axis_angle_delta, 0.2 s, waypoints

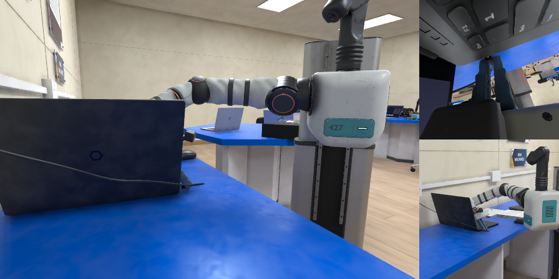R 261 -404 21, -44 42 -79, -78 -62 9, 8. Camera 816 -149 237, -93 -32 -16, -33 95 1

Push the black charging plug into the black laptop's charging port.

position: 0.1 0.0 0.0; gripper: 0.0
